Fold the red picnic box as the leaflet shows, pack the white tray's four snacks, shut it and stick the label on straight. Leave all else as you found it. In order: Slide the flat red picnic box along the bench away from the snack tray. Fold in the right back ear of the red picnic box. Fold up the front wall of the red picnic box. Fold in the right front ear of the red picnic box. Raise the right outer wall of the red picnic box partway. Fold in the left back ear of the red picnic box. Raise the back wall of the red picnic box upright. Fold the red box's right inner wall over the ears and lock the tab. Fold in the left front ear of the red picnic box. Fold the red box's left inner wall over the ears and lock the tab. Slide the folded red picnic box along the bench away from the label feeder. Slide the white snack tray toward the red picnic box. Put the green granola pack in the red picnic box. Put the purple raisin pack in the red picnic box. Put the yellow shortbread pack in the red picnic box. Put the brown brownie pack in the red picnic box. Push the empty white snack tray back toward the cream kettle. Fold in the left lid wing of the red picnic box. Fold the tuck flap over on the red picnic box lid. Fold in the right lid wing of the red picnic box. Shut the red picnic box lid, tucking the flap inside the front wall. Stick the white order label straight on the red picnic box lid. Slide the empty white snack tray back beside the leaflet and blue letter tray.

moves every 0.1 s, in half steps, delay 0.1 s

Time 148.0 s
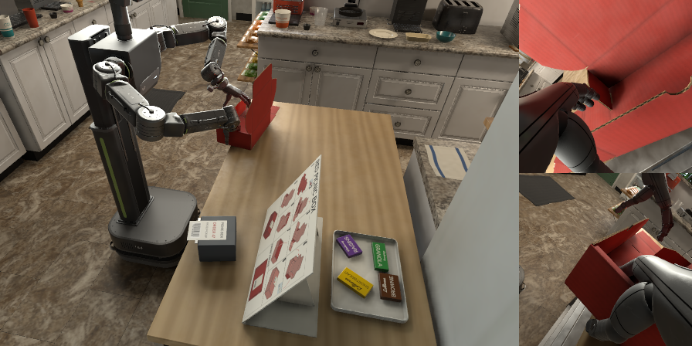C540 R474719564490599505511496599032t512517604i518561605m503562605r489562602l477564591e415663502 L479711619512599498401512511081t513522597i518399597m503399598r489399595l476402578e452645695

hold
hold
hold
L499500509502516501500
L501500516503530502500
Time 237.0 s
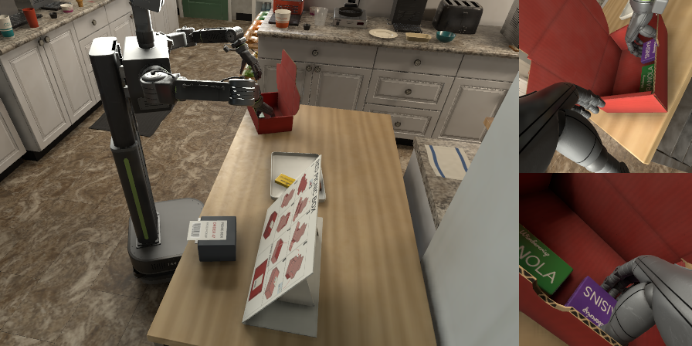C540 R513722606492600498597508524045t513507604i518564605m503565605r490565602l477560592e489647531 L493691667500600500419500558081t512511603i518411604m504411605r489410602l477412586e409662714

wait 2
Rt500507500i500496500m500498500
Rt500501500i500501500m500500501r500501500
Rt500499500m500501500l500501500
Rt500498500i500502500m500502500r500502500l500502500
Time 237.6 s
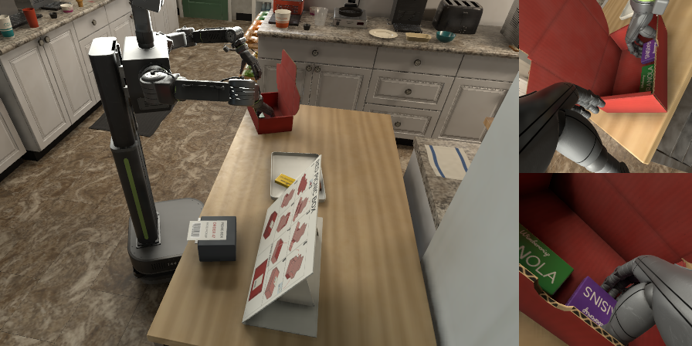C540 R513722606492600498597508524046t512506605i518565605m503565605r490565602l477560592e489647531 L493691667500600500419500558081t512511603i518411604m504411605r489410602l477412586e409662714

Rt500498500i500503500m500503500r500503500l500503500
Rt500497500i500504500m500504500r500503500l500504500
Rt500496500i500505500m500505500r500503500
Rt501495499i500505500
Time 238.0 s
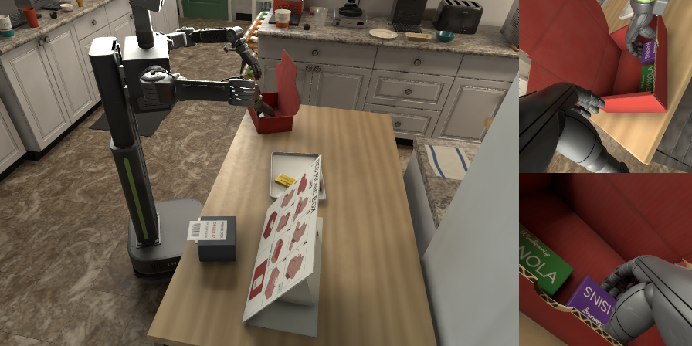C540 R513722606492600498597508524049t512505605i518566605m503567605r490568602l478564592e489647531 L493691667500600500419500558081t512511603i518411604m504411605r489410602l477412586e409662714

Rt501495499i500505500m500504500
Rt501494499i500505500
R498502496499502502500i500506500
Rt500494500i500505501
